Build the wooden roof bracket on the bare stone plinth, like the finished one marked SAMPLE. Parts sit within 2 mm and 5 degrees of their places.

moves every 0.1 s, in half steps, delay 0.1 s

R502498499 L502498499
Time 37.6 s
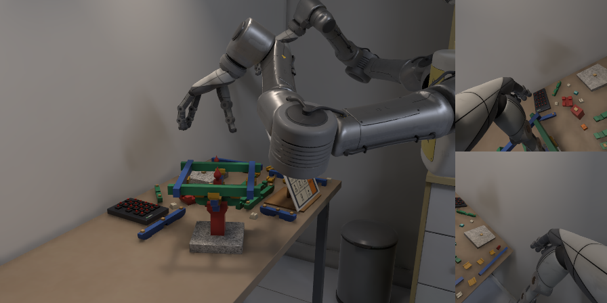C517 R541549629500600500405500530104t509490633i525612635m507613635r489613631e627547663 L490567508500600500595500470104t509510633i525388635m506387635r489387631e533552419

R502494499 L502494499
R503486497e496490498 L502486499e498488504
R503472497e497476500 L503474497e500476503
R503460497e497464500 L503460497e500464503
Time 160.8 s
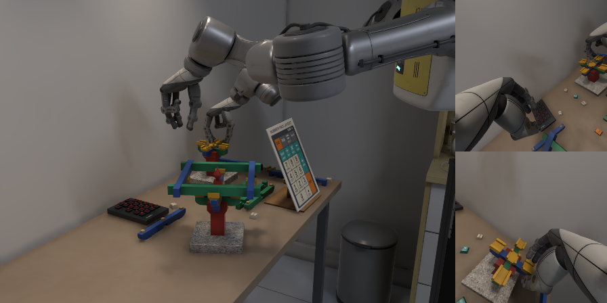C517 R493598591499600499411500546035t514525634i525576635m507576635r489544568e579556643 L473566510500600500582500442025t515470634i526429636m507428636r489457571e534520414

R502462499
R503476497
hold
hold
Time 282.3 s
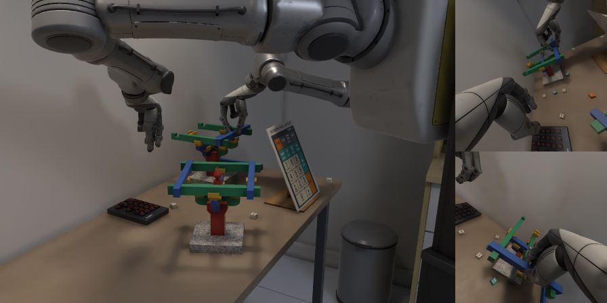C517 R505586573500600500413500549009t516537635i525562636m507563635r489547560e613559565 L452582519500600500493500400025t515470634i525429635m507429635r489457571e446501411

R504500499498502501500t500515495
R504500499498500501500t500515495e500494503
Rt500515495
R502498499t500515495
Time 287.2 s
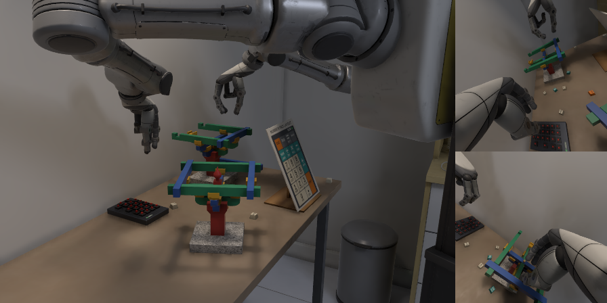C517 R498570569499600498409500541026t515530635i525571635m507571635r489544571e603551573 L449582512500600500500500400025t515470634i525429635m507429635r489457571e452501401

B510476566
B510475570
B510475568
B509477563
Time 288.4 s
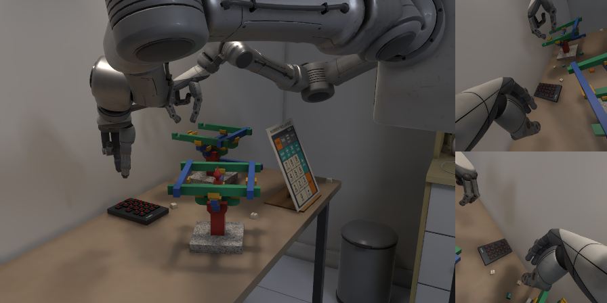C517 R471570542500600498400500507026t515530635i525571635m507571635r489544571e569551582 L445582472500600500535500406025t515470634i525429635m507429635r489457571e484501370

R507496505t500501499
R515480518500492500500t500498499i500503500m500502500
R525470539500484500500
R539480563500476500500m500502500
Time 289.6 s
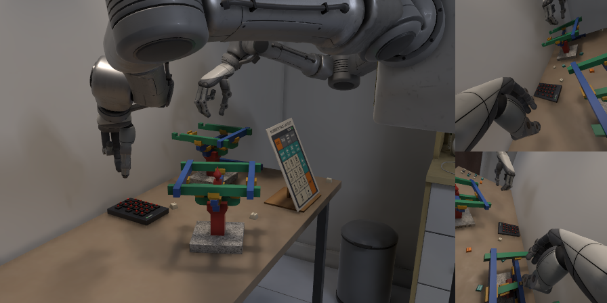C517 R491573577500600500410500457030t515528634i525574635m507574635r489544571e596545605 L445582472500600500535500406025t515470634i525429635m507429635r489457571e484501370

R548522580500464500500
R548522580500462500500
R548524577500462500500
R549528579502464499500
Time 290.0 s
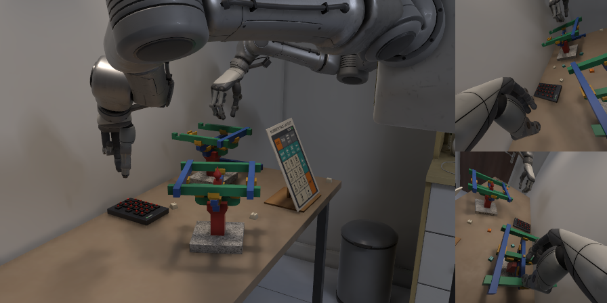C517 R501578594500600499425499434030t515528634i525574635m507574635r489544571e604541609 L445582472500600500535500406025t515470634i525429635m507429635r489457571e484501370

R548536580502464499500
R544552572500464500500
R538570562500468500500
R526586541502476499500
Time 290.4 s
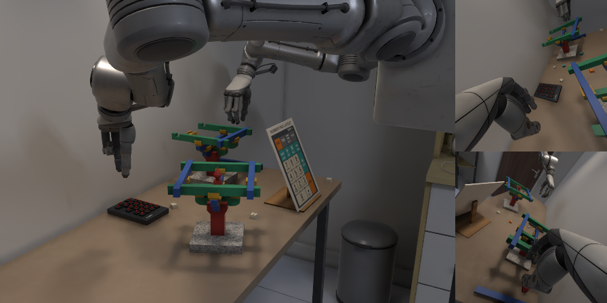C517 R511587611500600499446499416030t515528634i525574635m507574635r489544571e605540610 L445582472500600500535500406025t515470634i525429635m507429635r489457571e484501370

R514598520504486499500
R505602506503494500500
R503596500
R503578497
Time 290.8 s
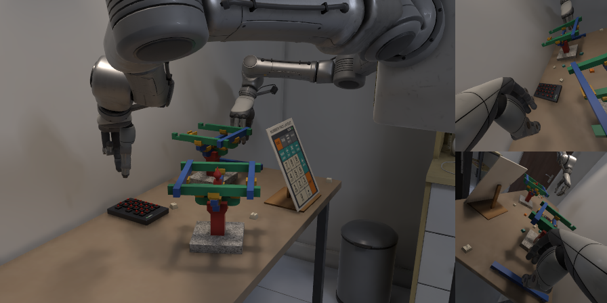C517 R514608617500600499456499410030t515528634i525574635m507574635r489544571e600546605 L445582472500600500535500406025t515470634i525429635m507429635r489457571e484501370

R503554497
R502526499
R503508500
hold
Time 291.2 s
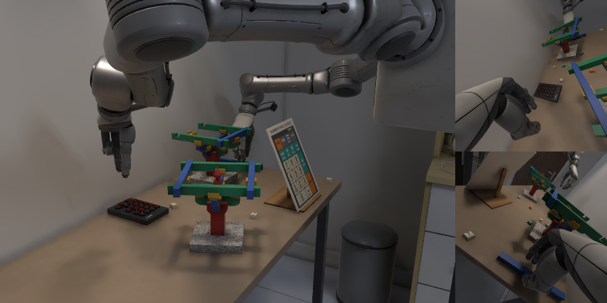C517 R514621617500600499456499410030t515528634i525574635m507574635r489544571e596550601 L445582472500600500535500406025t515470634i525429635m507429635r489457571e484501370

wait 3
R502498499
R500498497
hold
hold
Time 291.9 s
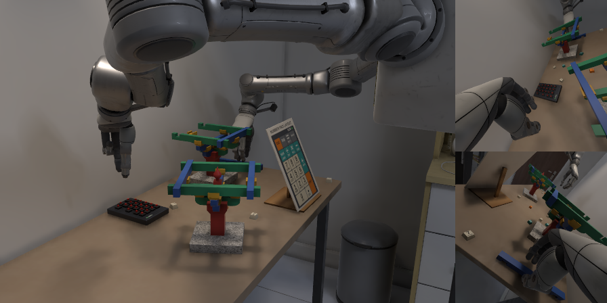C517 R514621617500600500456500410030t515528634i525574635m507574635r489544571e596551601 L445582472500600500535500406025t515470634i525429635m507429635r489457571e484501370

hold
R503508500t500503500i500498500m500496500
R504518499502498499500t501504500i500496500m500495500
R503522497m500495500
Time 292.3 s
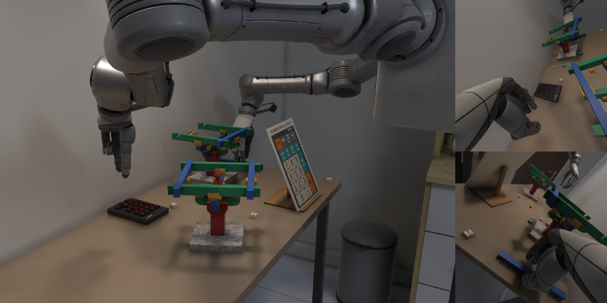C517 R514622617500600500456500410028t515529634i525573635m507572635r489544571e596551601 L445582472500600500535500406025t515470634i525429635m507429635r489457571e484501370

R502516499t501503501i500496501m500495500
R503508500t500503501i500496501m500495500
Rt501503500i500495500m500495500
Rt501505500i500493500m500495500
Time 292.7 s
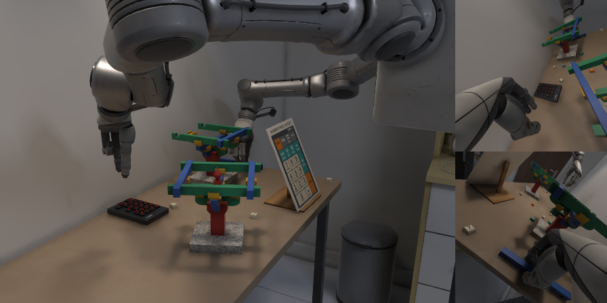C517 R514625617500600500457500410016t516533635i525567636m507565636r489544571e594552599 L445582472500600500535500406025t515470634i525429635m507429635r489457571e484501370

Rt501506500i500493500m500495500
Rt500502500i500494500m500499500
Rt500502499i500497499m500498499
Rt501508498i499496498m500496498r500500499
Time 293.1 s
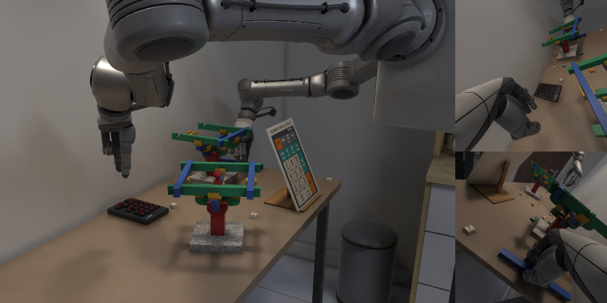C517 R514625617500600500457500410012t516535635i526562637m507563636r489544571e594552600 L445582472500600500535500406025t515470634i525429635m507429635r489457571e484501370

Rt502514496i499494498m500493497r500500497
R502494499t502517494i499493497m499492496
R502466499t502516495r500500497
R502432499t502516495i498492497m499492496r500500497
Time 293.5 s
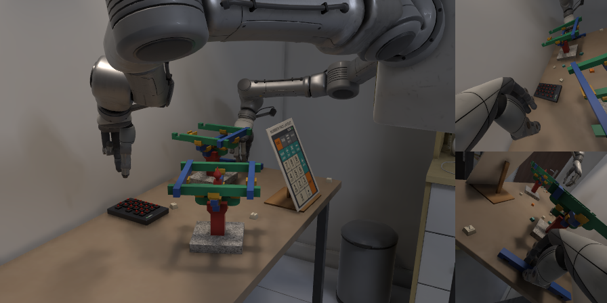C517 R514623617501600500457501410009t516536634i526562636m507562635r489544568e595551600 L445582472500600500535500406025t515470634i525429635m507429635r489457571e484501370

R504406499t501516495r500500497e524464529
R504392499t501516495m500492497r500500497
R503386500t501516495r500501497
R502388499497502500500t501516495r500501497
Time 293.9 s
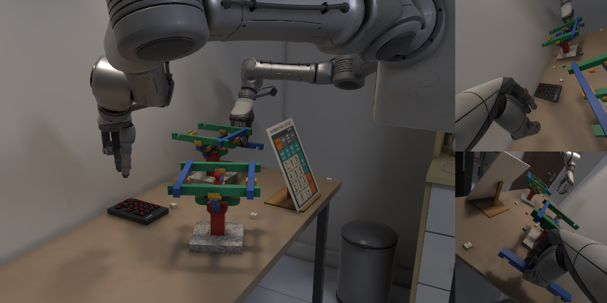C517 R514601617500600501457501410009t516536634i525562636m507562636r489544564e601543607 L445582472500600500535500406025t515470634i525429635m507429635r489457571e484501370

R497400497498514501500t501516495r500501497
R495416494498526501500t501516495r500501498
R488436489498532501500t501516495
R478448482498536501500t501516495r499502499
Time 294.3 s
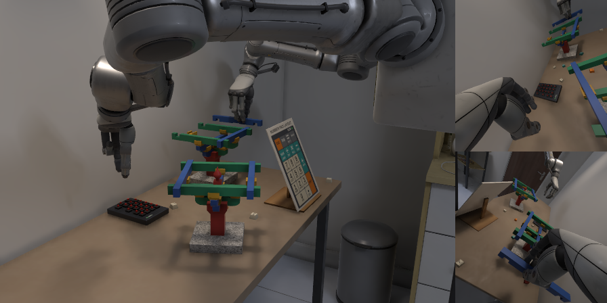C517 R513584616500600501446500416009t516536634i525562636m507562636r489545561e605538610 L445582472500600500535500406025t515470634i525429635m507429635r489457571e484501370

R470460476500538500500t501516495e504490505
R466470474500538500500t501516495
R464478472501540502500t501516495
R463484471500540503500t501516495
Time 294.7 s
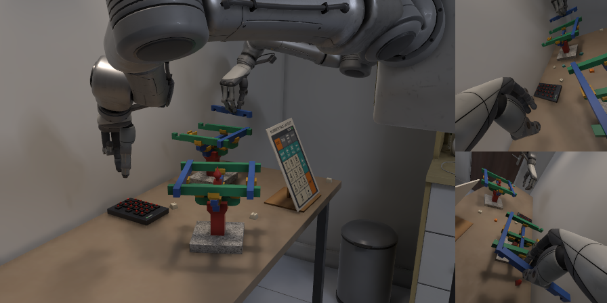C517 R504576610500600501422501438009t516536634i525562636m507562636r488547560e607537612 L445582472500600500535500406025t515470634i525429635m507429635r489457571e484501370

R463488471500538503500t501516495
R464492472501538502500t501516495
R463494471501538502500t501516495
R463496471501538502500t501516495i499492497
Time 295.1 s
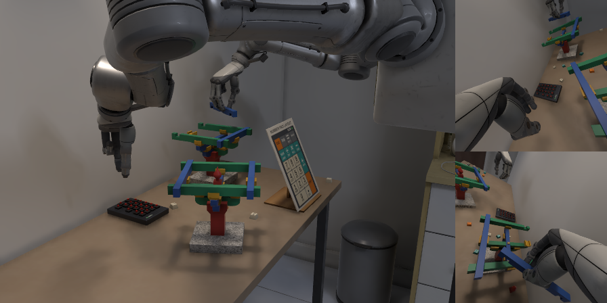C517 R497574605500600501409501460009t516536634i525562636m507562636r488547560e605538610 L445582472500600500535500406025t515470634i525429635m507429635r489457571e484501370

R461496472501538502500t501516495
R461496472501538502500t501516495
R463496471501538502500t501516495
R463496471501538502500t501516495
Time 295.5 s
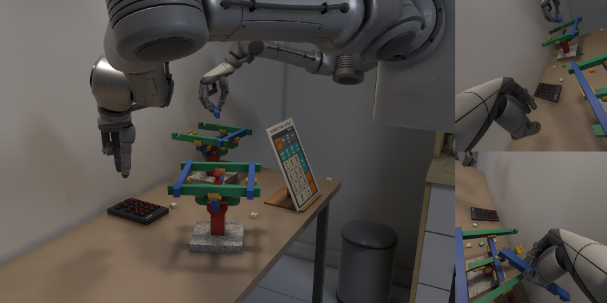C517 R487573598500600502400500491009t516536634i526561636m507562636r488547560e598543606 L445582472500600500535500406025t515470634i525429635m507429635r489457571e484501370

R463498471500538500500t501516495
R460498471500540500500t501516495
R459498469503540500500t501516495
R458502468503538500500t501516495
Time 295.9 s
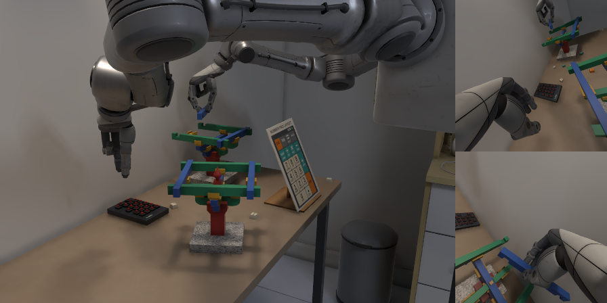C517 R478573592501600502402500520009t516536634i526561636m507562636r488547560e587546599 L445582472500600500535500406025t515470634i525429635m507429635r489457571e484501370

R456508469503538500500t501516495
R459518469502536499500t501516495
R470530476500528500500t501516495
R482536484501518502500t501516495
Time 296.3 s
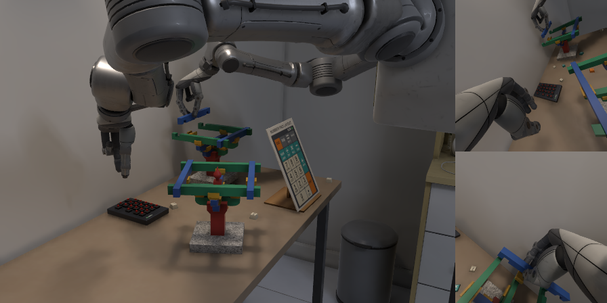C517 R468577586502600502410501544009t516536634i526561636m507562636r488547560e576549590 L445582472500600500535500406025t515470634i525429635m507429635r489457571e484501370

R493526495t501516495m499491496
Rt501516495
Rt501516495
R504498499t501516495
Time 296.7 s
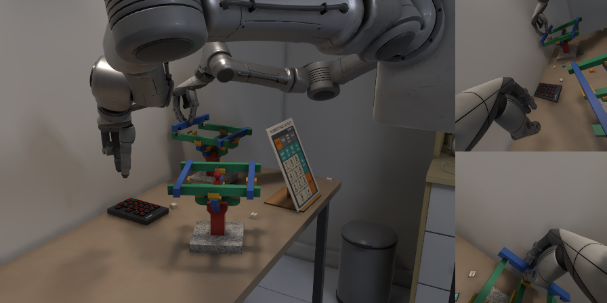C517 R467581585501600502412500547009t516536634i526561636m507561636r488547560e575551588 L445582472500600500535500406025t515470634i525429635m507429635r489457571e484501370

Rt501516495
R503498500500502500500t501516495
R503502500500500500500t501516495
R504508499500496500500t501516495
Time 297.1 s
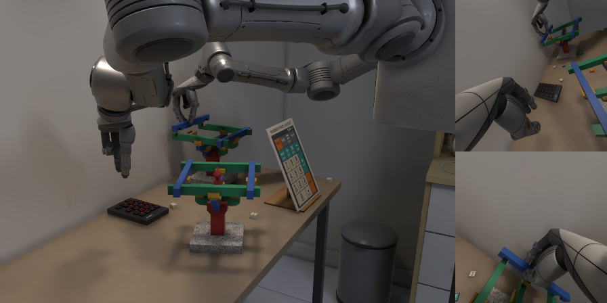C517 R467581585501600502412500548009t516536634i526561636m507561636r488547560e575551588 L445582472500600500535500406025t515470634i525429635m507429635r489457571e484501370

R506510501t501516495
Rt501516495
Rt501516495
Rt501516495
Rt501516495
Rt501516495
R503496500501500502500t501516495
R503498500500500503500t501516495
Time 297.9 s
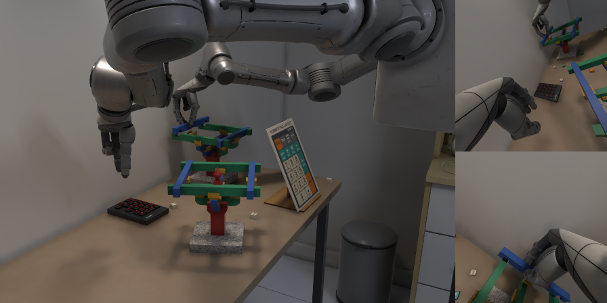C517 R467583585501600502411500546009t516536634i526561636m507561636r488547560e575552588 L445582472500600500535500406025t515470634i525429635m507429635r489457571e484501370

R503502500497500503500t501516495
R504506502t501516495
R503506503498500501500t501516495
R501504502498500501500t501516495
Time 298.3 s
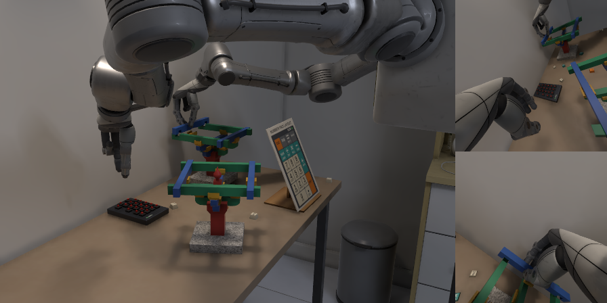C517 R467583585500600501411500546009t516536634i526561636m507561636r488547560e576552588 L445582472500600500535500406025t515470634i525429635m507429635r489457571e484501370

R503502500t501516495
R504502499t501516495
R504502499498500501500t501516495
R503502500t501516495
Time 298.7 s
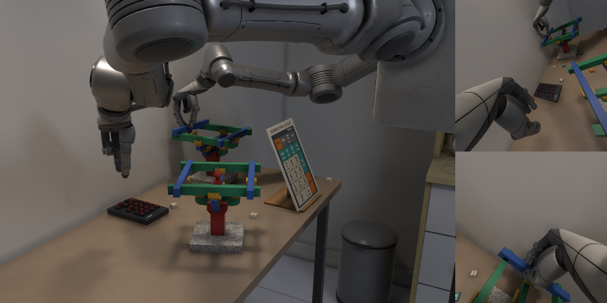C517 R467585585500600500411499546009t516536634i526561636m507561636r488547560e577553588 L445582472500600500535500406025t515470634i525429635m507429635r489457571e484501370

R503502500498498501500t501516495
R504500502t501516495
R504498502500502500500t501516495
R504498502t501516495
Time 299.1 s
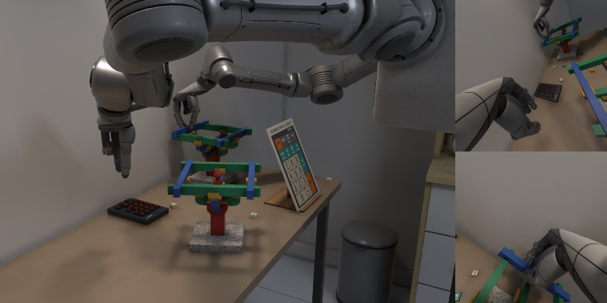C517 R467585585499600500411499546009t516536634i526561636m507561636r488547560e577554588 L445582472500600500535500406025t515470634i525429635m507429635r489457571e484501370

R503500500t501516495
R503500500502500499500t501516495
R504502499t501516495
R503500500503500500500t501516495
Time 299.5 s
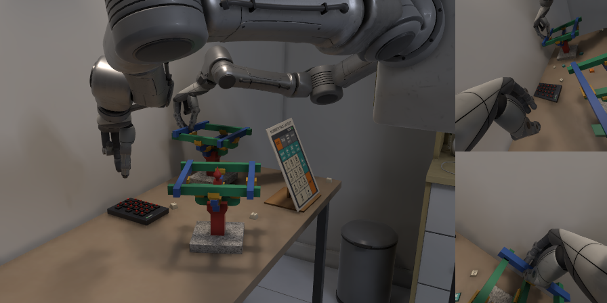C517 R467586585500600500411500547009t516536634i526561636m507561636r488547560e577554588 L445582472500600500535500406025t515470634i525429635m507429635r489457571e484501370

R502502499504502499500t501516495
Rt501516495
R502500499502500499500t501516495
R503500500t501516495
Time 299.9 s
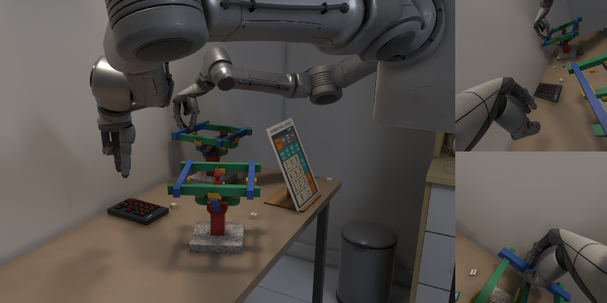C517 R467587585501600502412499547009t516536634i526561636m507561636r488547560e576554587 L445582472500600500535500406025t515470634i525429635m507429635r489457571e484501370

R503500500500498500500t501516495
Rt501516495
Rt501516495
Rt501516495
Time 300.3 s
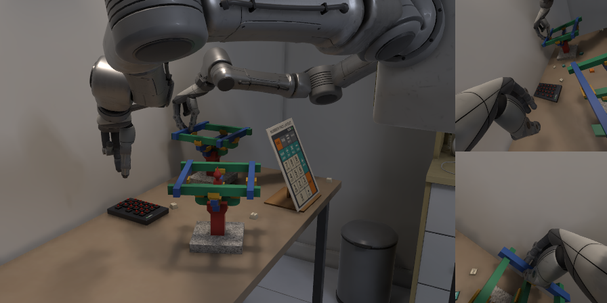C517 R467587585501600502411500546009t516536634i526561636m507561636r488547560e576554587 L445582472500600500535500406025t515470634i525429635m507429635r489457571e484501370

Rt501516495
Rt501516495
R504500502t501516495
R504502502t501516495
R503502500t501516495
R503502500t501516495
R504502499t501516495
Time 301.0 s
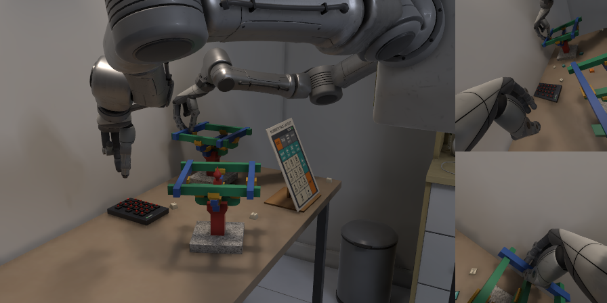C517 R467588585501600502411500546009t516536634i526561636m507561636r488547560e576554587 L445582472500600500535500406025t515470634i525429635m507429635r489457571e484501370

R506500501t501516495i499493498
R506498501t501516495
Rt501516496
Rt501516495
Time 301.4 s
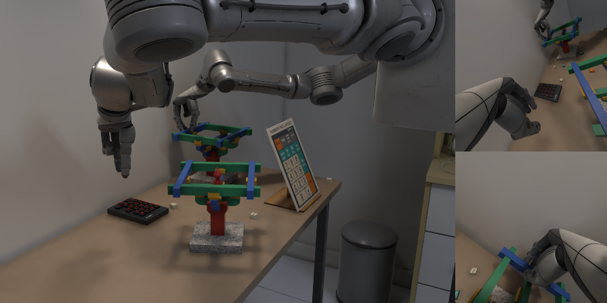C517 R468588585501600502411500546009t516536634i526562636m507561636r488547560e577554587 L445582472500600500535500406025t515470634i525429635m507429635r489457571e484501370

Rt501516495i498492497
Rt501516495
Rt501516495
Rt500508498i499496499m500495498
Rt500501500i501500500m500499500
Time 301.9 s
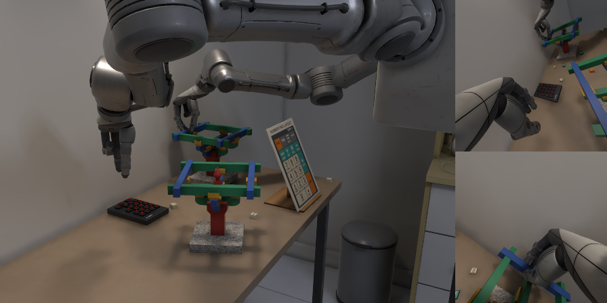C517 R468588585501600502411500546009t516536635i525561636m507561636r488547560e577554587 L445582472500600500535500406025t515470634i525429635m507429635r489457571e484501370

Rt500499500i500501500m500501500
Ri500501500
Rt500500499i500501500m500501500
Rt500499500i500501500m500501500
Rt499496500i500505500m500505500
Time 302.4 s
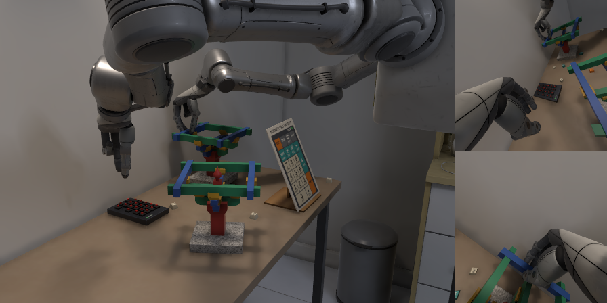C517 R468588585501600502411500546013t516534635i526563636m507563636r488547560e577554587 L445582472500600500535500406025t515470634i525429635m507429635r489457571e484501370

Rt499493499i500509499m500509499r500498505
Rt499491499i500511499m500511499r500499505
Rt499494500r500499506
Rt500498500i500504500r501499506
